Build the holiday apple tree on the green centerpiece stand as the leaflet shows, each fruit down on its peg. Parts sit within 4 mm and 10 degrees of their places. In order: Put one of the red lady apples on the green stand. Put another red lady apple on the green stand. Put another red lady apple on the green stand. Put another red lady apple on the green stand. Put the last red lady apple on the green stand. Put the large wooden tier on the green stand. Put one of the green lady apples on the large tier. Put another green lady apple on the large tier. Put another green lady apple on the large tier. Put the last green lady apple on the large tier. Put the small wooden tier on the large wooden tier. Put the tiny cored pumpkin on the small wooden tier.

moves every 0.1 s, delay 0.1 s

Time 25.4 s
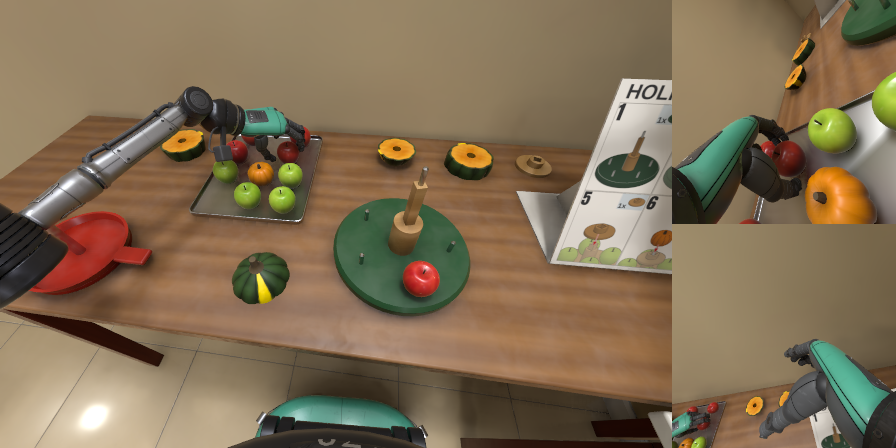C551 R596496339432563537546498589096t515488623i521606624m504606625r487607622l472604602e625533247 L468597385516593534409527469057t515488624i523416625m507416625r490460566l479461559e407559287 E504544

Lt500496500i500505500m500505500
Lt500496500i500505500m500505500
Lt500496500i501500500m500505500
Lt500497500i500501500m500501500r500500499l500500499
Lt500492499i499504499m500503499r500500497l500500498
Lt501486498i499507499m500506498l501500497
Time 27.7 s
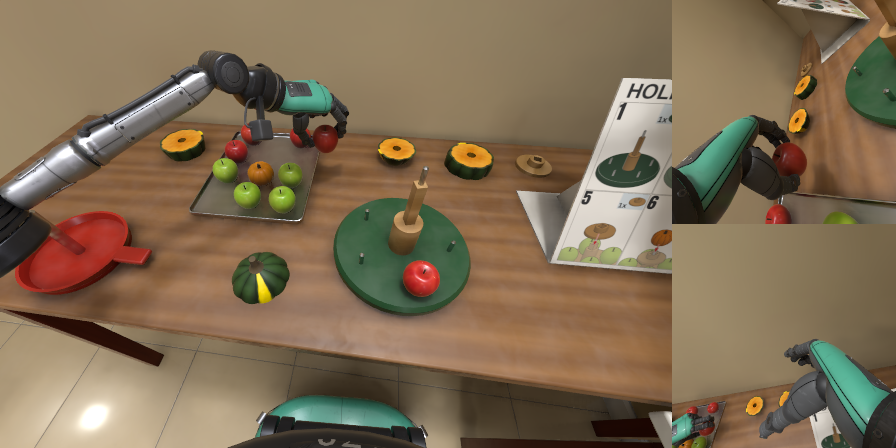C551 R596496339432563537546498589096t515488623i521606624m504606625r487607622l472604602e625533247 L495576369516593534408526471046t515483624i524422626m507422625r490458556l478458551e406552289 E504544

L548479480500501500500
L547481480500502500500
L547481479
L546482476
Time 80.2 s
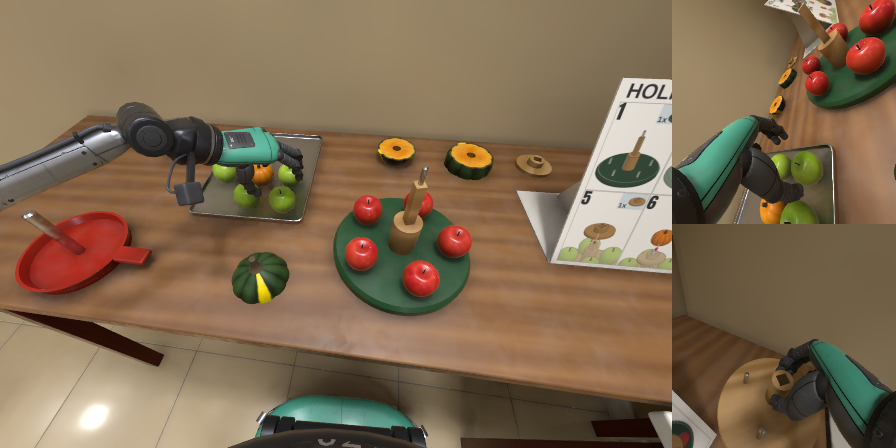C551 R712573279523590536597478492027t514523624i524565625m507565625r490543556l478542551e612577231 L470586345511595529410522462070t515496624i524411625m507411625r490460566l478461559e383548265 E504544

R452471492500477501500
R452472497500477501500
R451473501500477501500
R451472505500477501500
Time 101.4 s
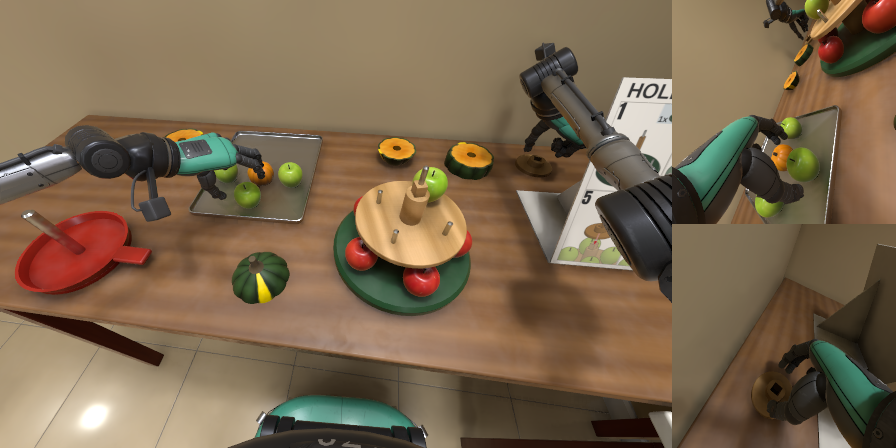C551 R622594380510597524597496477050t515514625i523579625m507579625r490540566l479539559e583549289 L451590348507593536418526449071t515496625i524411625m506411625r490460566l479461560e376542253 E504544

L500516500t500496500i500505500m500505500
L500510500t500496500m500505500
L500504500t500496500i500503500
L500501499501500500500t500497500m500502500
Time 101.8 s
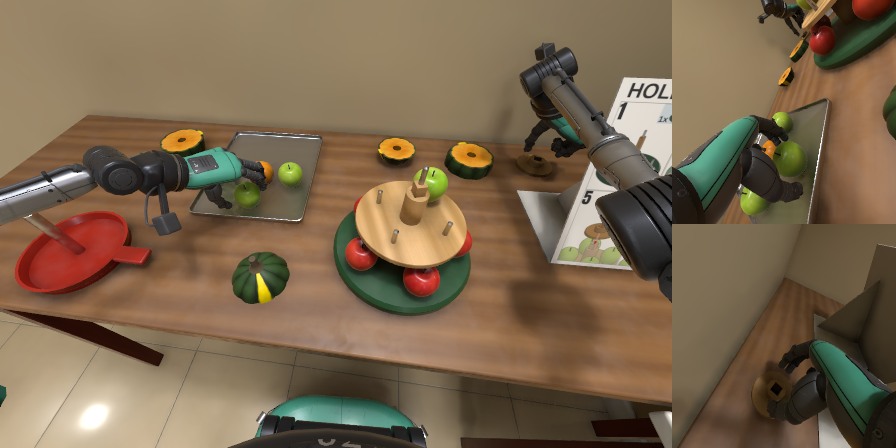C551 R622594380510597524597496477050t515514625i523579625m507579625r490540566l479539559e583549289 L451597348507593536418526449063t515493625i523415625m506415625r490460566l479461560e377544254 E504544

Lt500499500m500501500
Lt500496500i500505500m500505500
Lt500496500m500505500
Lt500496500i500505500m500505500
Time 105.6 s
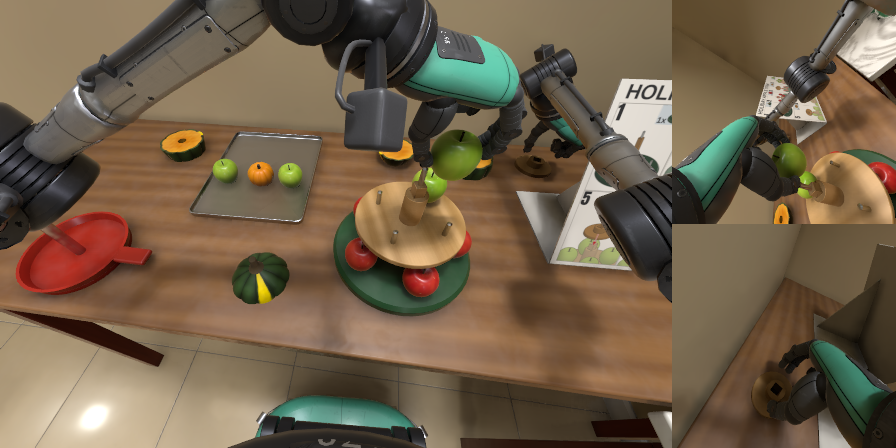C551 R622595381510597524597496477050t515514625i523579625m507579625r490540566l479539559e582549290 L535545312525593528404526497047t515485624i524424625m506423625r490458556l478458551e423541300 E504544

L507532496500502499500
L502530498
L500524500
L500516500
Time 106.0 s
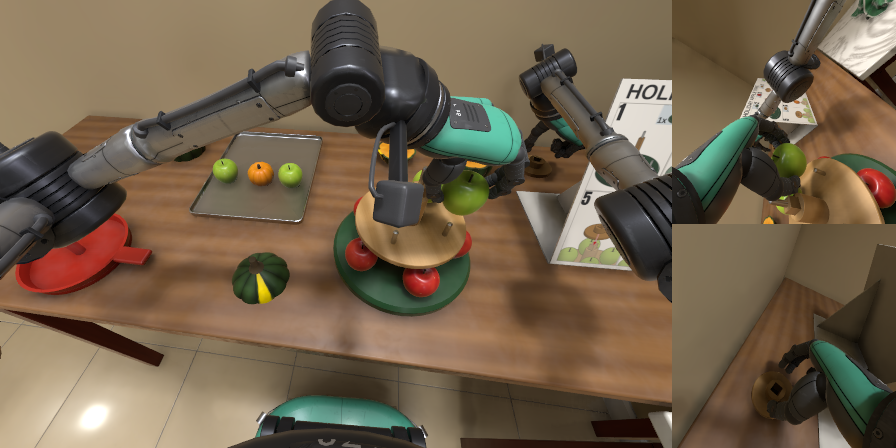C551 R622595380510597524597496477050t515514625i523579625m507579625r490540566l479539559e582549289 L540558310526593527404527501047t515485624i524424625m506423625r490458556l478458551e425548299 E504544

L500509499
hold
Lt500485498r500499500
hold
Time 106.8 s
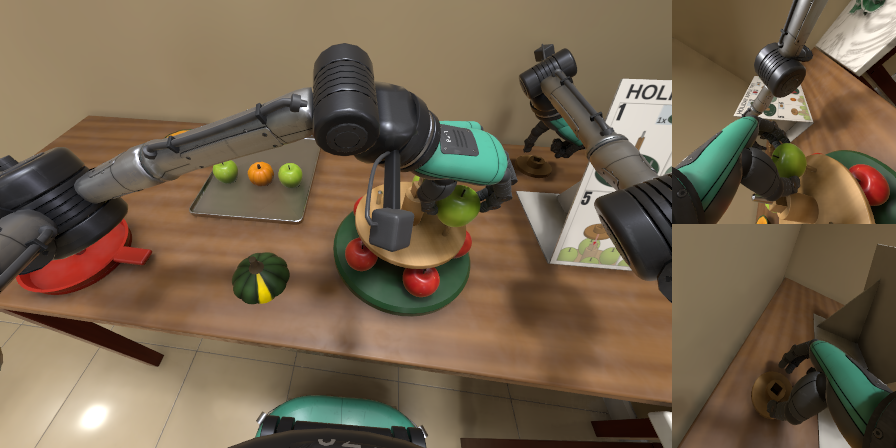C551 R622595381510597524597496477050t515514625i523579625m507579625r490540566l479539559e582549289 L540563310526592528404527501047t515485624i524424625m506423625r490457556l478458551e424551298 E504544

L501504499503500499500
L501505499502500499500
L500505500
L500505500
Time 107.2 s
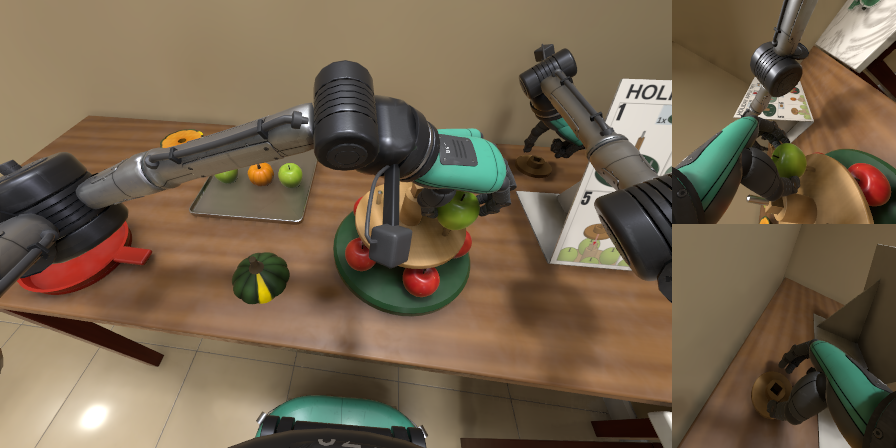C551 R622595381510597524597496477050t515514625i523579625m507579625r490540566l479539559e582549289 L540565309527591531404528502047t515485624i524424625m506423625r490457556l478458551e424552298 E504544

L500505500
L500505499
L500505499
L500505499
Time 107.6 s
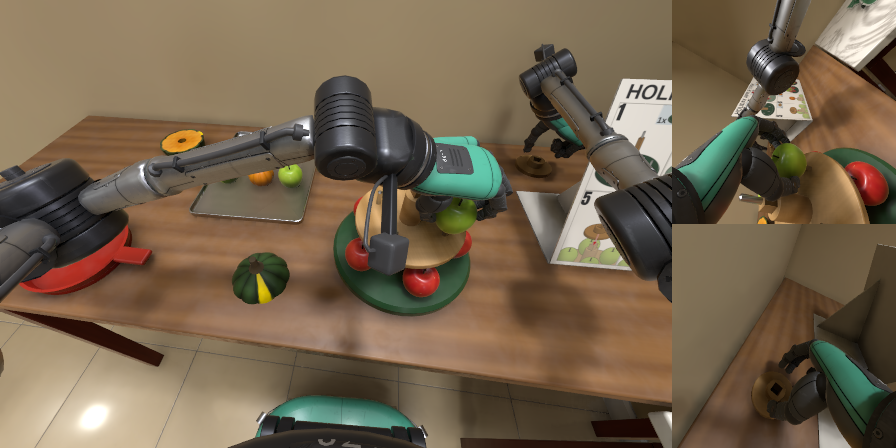C551 R622595381510597524597496477050t515514625i523579625m507579625r490540566l479539559e582549289 L540568309528591531404528502047t515485624i524424625m506423625r490457556l478458551e423554297 E504544

L500505500
L500504500
L500504500
L500505500
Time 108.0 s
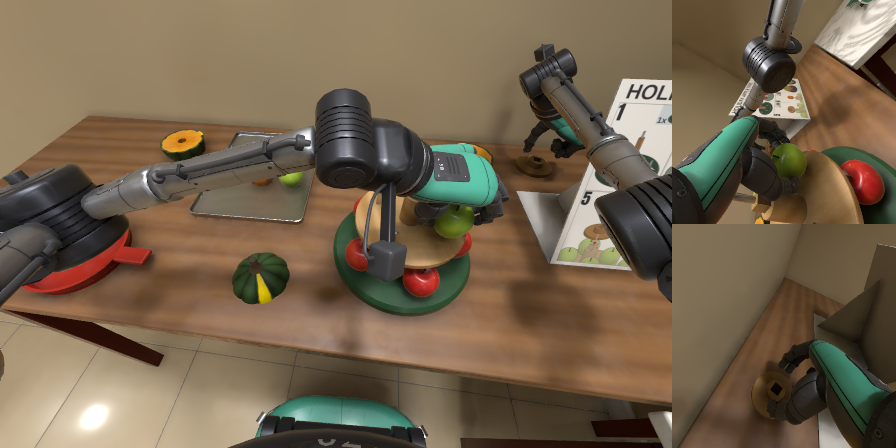C551 R622595381510597524597496477050t515514625i523579625m507579625r490540566l479539559e582549289 L540570309527591531404528502047t515485624i524424625m506423625r490457556l478458551e423555297 E504544

L500505499
L500505499
L500504500
L499502500
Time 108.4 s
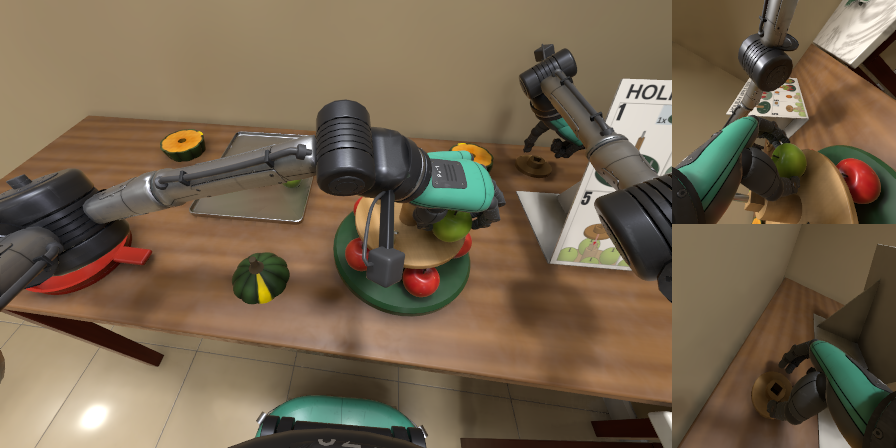C551 R622595381510597524597496477050t515514625i523579625m507579625r490540566l479539559e582549289 L540572309527591531404528502047t515485624i524424625m506423625r490457556l478458551e423556296 E504544

L499501500
hold
L500501500
hold
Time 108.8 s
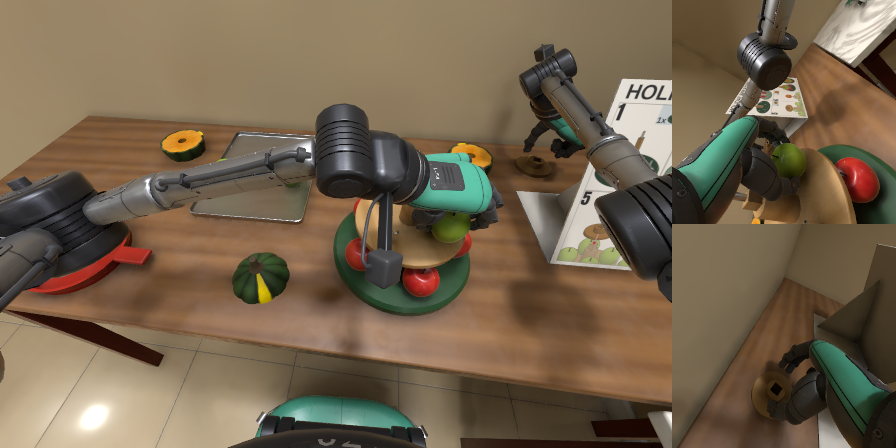C551 R622595381510597524597496477050t515514625i523579625m507579625r490540566l479539559e582549290 L540573310528591531404528502047t514485624i524424625m506423626r490457556l478458551e423556296 E504544

L500500500t501492499i500504500m500504499
L500499500t501500500i500501500m500501500
L500498500t500501500i500499500m500499500
Lt500501500i500498500m500498500
Lt500501500i500498500m500498500
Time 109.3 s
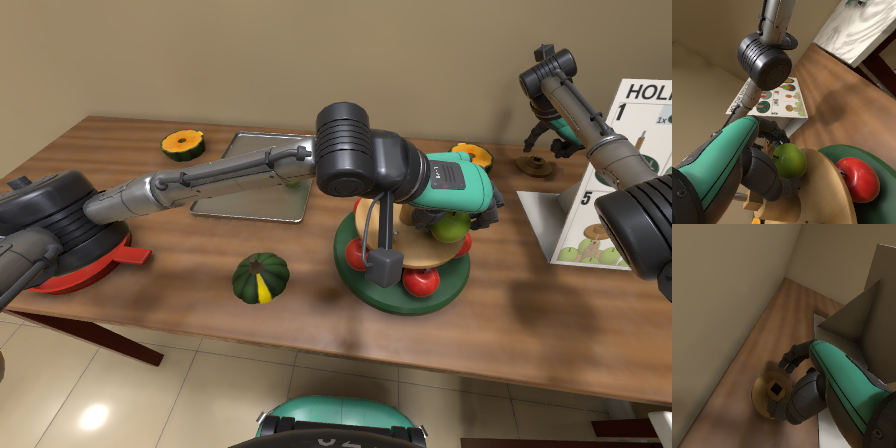C551 R622595381510597524597496477050t515514625i523579625m507579625r490540566l479539559e582549289 L540572309527591531404528502050t514487624i524422625m506422626r490457556l478458551e423556296 E504544

L500498499t500502500i500497500m500497500
L500495500t500506500i500493500m500493500r500501502l500501503
L500491500500499500500t500505500r500502506e500492503
L497486502500497500500t501503500r500501505l501502506
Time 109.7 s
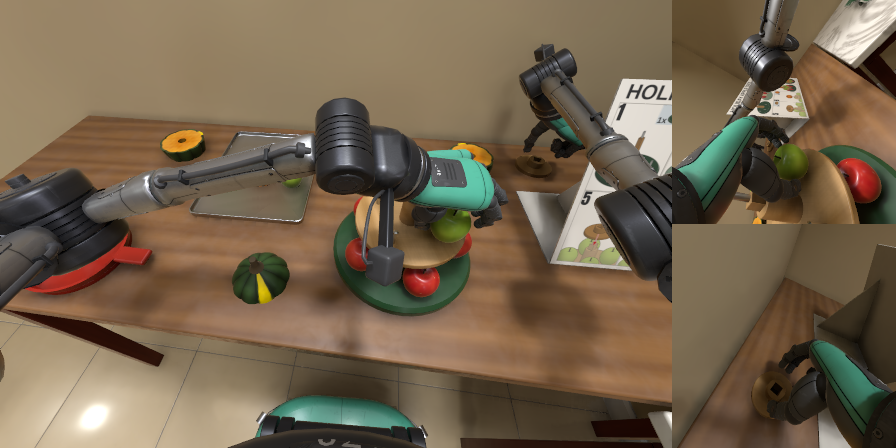C551 R622595381510597524597496477050t515514625i523579625m507579625r490540566l479539559e582549289 L540571310527591531404528502060t514491624i524417625m506416626r490458558l478459552e423556296 E504544

L492481505499493499500t501504500i500495500m500496500
L486478509497488498500r500500502l500500503
L481478513496483497500r500500502l500500502
L476481517496480496500r500500502
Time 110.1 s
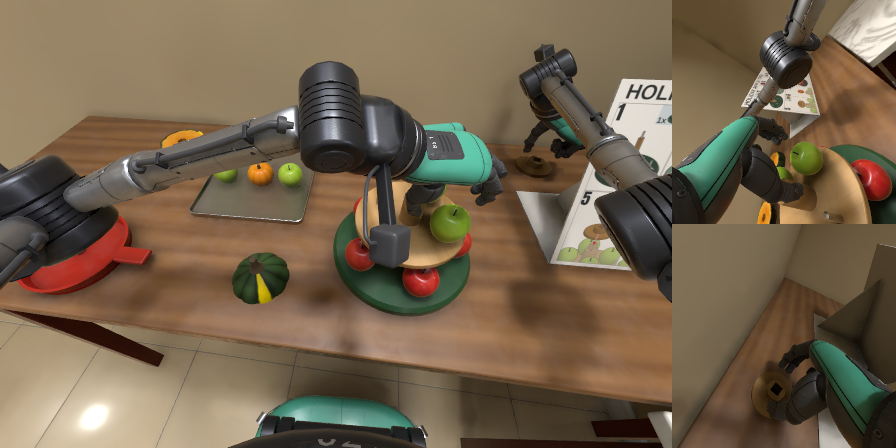C551 R622595381510597524597496477050t515514625i523579625m507579625r490540566l479539559e582549290 L536563313525591532405530488069t515495624i524411625m506411626r490459563l478460558e421552297 E504544

L473485520495477495500r500500502
L471490522495476495500l501500501
L470495523495476495500r500501501
L470500523495475495500r500501501
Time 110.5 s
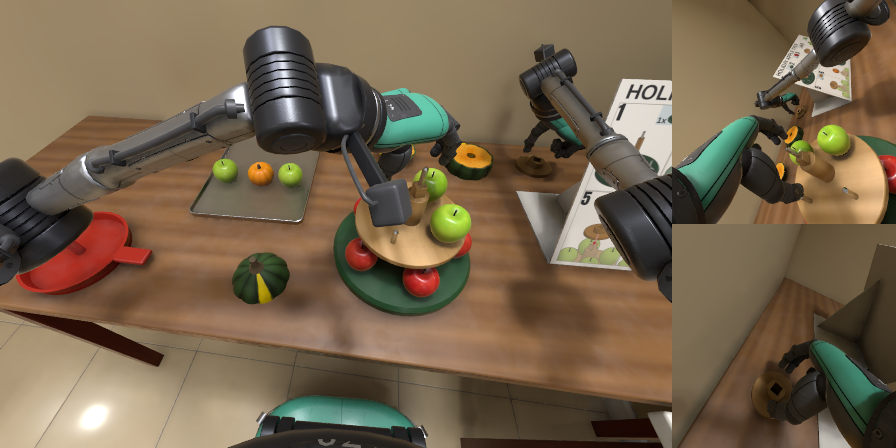C551 R622595381510597524597496477050t515514625i523579625m507579625r490540566l479539559e582549290 L524557321521592534418535455070t515496624i524411625m506411626r490459565l479461559e415552294 E504544

L470505524495475495500
L470509525496476494500
L469512525496476494500e487506490
L470515525496475494500e490505492
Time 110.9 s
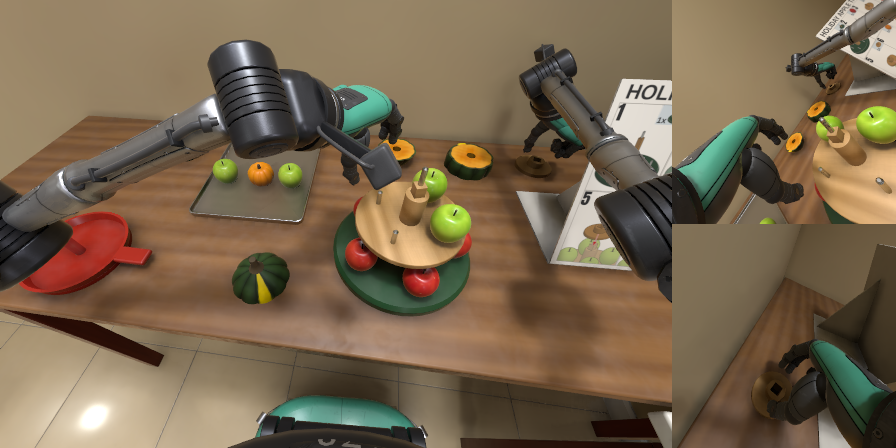C551 R622595381510597524597496477050t515514625i523579625m507579625r490540566l479539559e582549289 L511560332517592534443538427070t515496624i524411625m506411626r490460566l479461559e409554290 E504544

L470518525496475494500
L470519525496476494500
L470521525497476493500
L470522526497476493500
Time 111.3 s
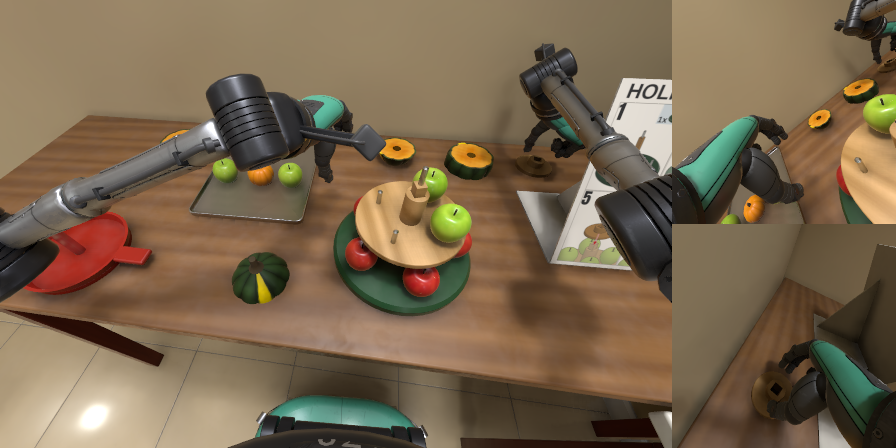C551 R622595380510597524597496477050t515514625i523579625m507579625r490540566l479539559e583549289 L497567342514593534477536410070t515496624i524411625m506411626r490460566l479461559e405557286 E504544

L469523526497476493500
L469523527497476492500
L469522527497476492500
L470520526497477493500e502506498
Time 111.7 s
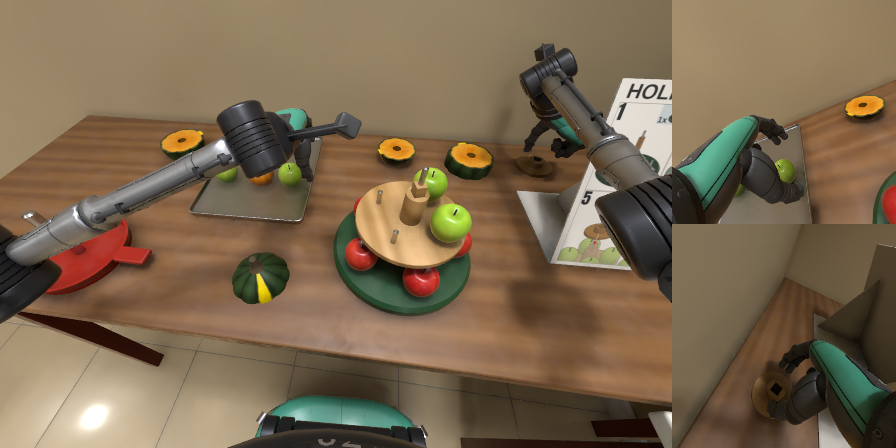C551 R622595380510597524597496477050t515514625i523579625m507579625r490540566l479539559e583549289 L484577354513593534514533407070t515496624i524411625m506411626r490460566l479461559e404563283 E504544

L473517523498480494500e502504500
L479512518499485495500e503503500
L486508512499490496500
L492504507499494498500
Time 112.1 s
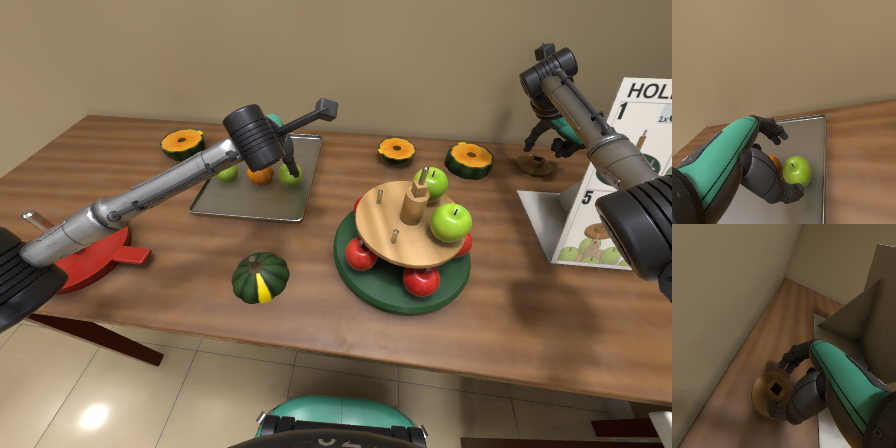C551 R622595380510597524597496477050t515514625i523579625m507579625r490540566l479539559e583550289 L473584363513593535541527413070t515496624i524411625m506411626r490460566l479461559e405565282 E504544

L497502502500497500500
hold
hold
hold
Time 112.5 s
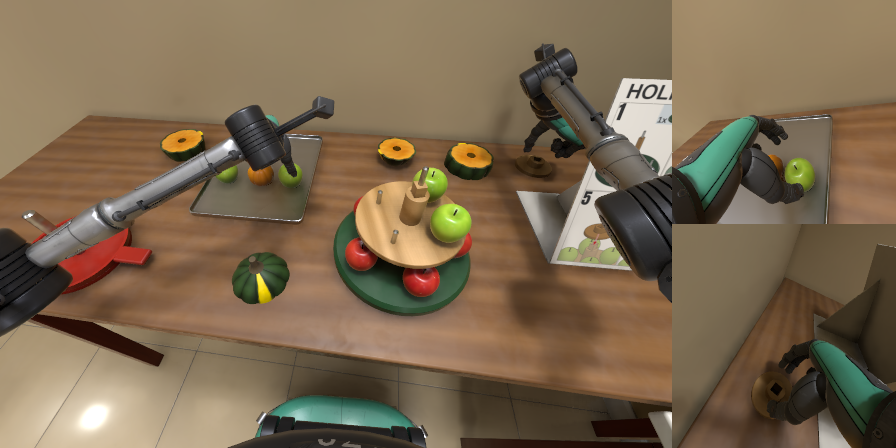C551 R622595380510597524597496477050t515514625i523579625m507579625r490540566l479539559e582549289 L472585364512593535545527415070t515496624i524411625m506411626r490460566l479461559e406565282 E504544

L500503500
L501507500
L503513499
L503517499
L502520500
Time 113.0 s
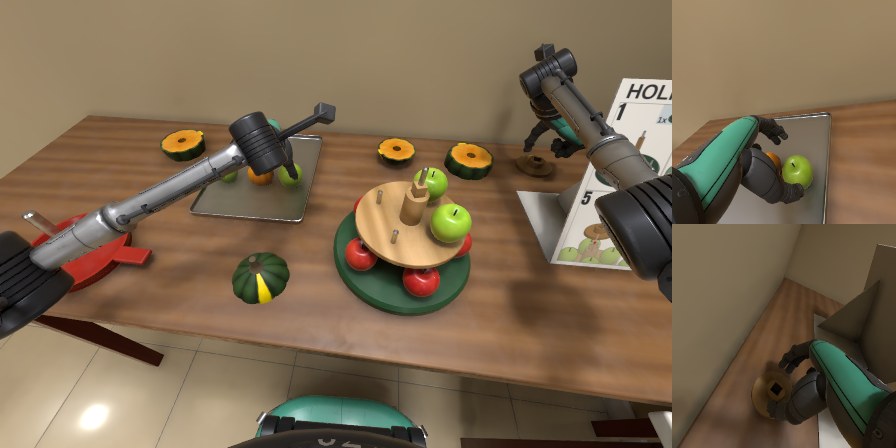C551 R622595380510597524597496477050t515514625i523579625m507579625r490540566l479539559e583549289 L472588364512593535545527415070t515496624i524411625m506411626r490460566l479461559e406567281 E504544

L501520500t500497500i500503500m500503500
L500515499t500495500i500505500m500505500
L500510499t500495500i500505500
L500505500t500495500i500502500m500502499
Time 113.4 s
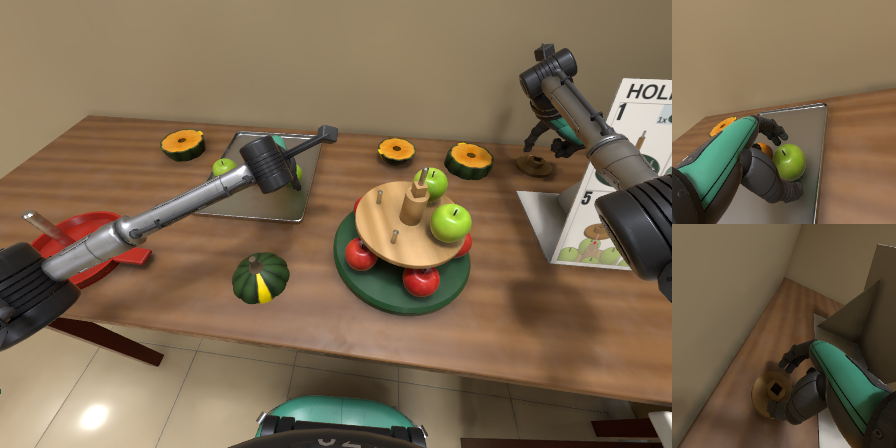C551 R622595380510597524597496477050t515514625i523579625m507579625r490540566l479539559e583549289 L473596364512593535545527415065t515493624i524414625m506414626r490460566l479461559e407569280 E504544

Lt500499500i500501500
hold
Lt500498500i500503500m500503500
Lt500495500i500505500m500505501
Li500505500
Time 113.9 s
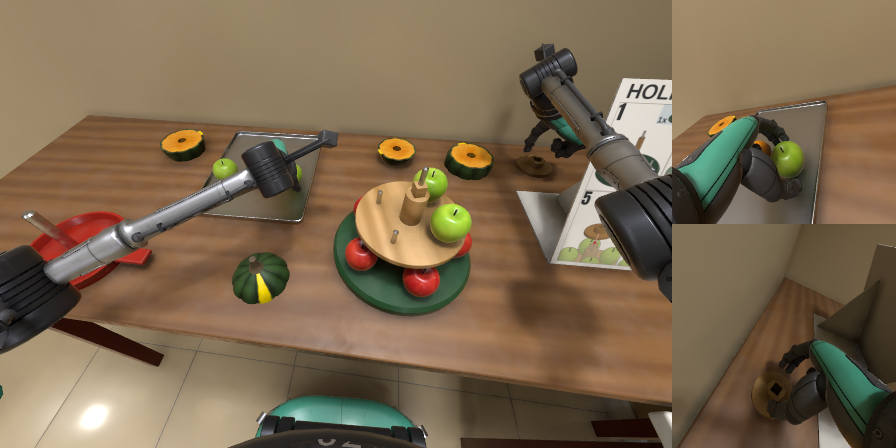C551 R622595380510597524597496477050t515514625i523579625m507579625r490540566l479539559e583549289 L473597364512593535545527415056t515489624i524418625m506417625r490460566l479461559e407570279 E504544

Lt500496500i500505500m500499500
Lt500496500i500505500
Lt499500500i500501500m500502500
Lt500494499i499503499m500506499r500500499l500500499
Lt501489499i499505500m500508499r500500497l500500497
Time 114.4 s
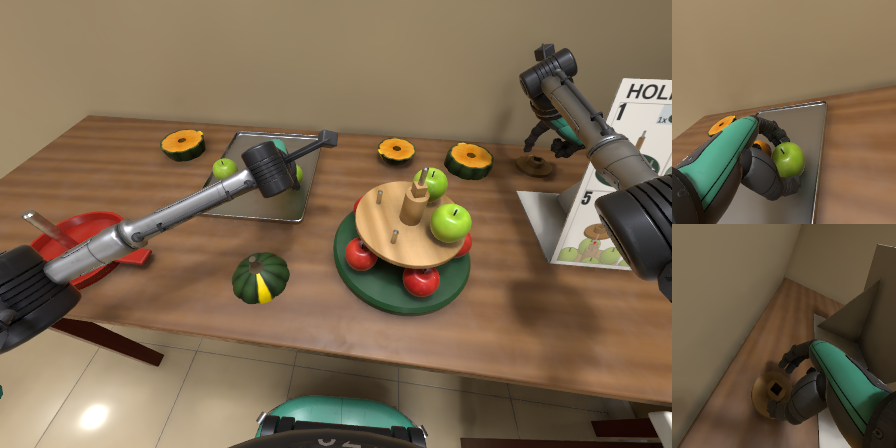C551 R622595380510597524597496477050t515514625i523579625m507579625r490540566l479539559e583549289 L473597364512593535545527415050t515485625i524422626m506419625r490460566l479461559e407570279 E504544

Lt501486498i499507499m500507498
Lm500506499r500500497l501500497
Lt501485498i499508499m500508499r500500497
Ll501499498
Lr500500497l500500498
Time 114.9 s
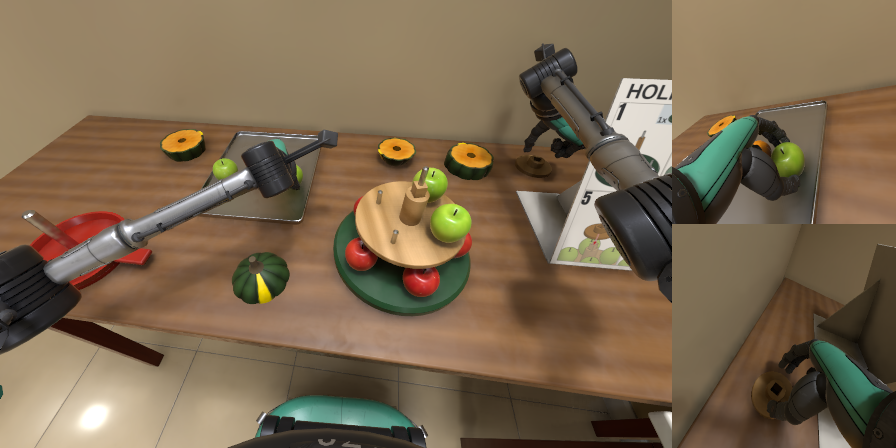C551 R622595380510597524597496477050t515514625i523579625m507579625r490540566l479539559e583549289 L473597364512593535545527415047t515484624i524423625m506422625r490460561l479461555e407570279 E504544

L500499499
L500495499r500499497l500500498
L502489498
L507480495500502500500e499493505
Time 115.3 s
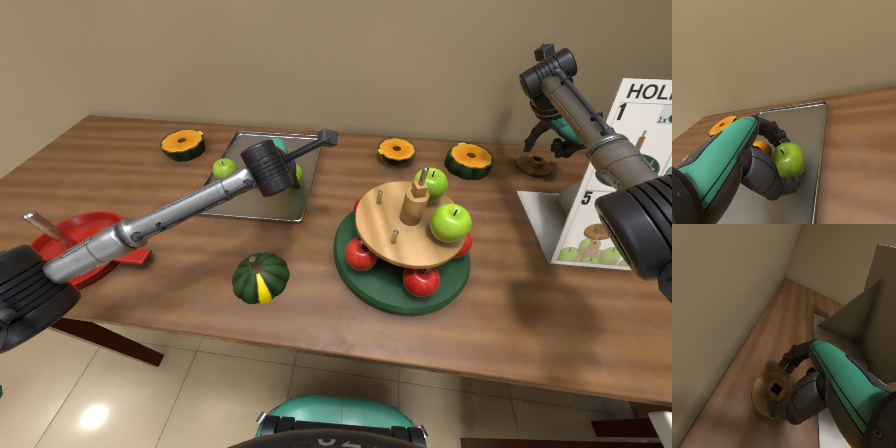C551 R622595380510597524597496477050t515514625i523579625m507579625r490540566l479539559e583549289 L473596364512593535545527415046t515484624i524423625m506422625r490459558l479460553e407570279 E504544

L513474490500505500500r500499499l500499499e500491507
L521469483500508500500e502492507
L528466477500510500500e506494509
L533465473500512500500r499499499l500499499e509494510
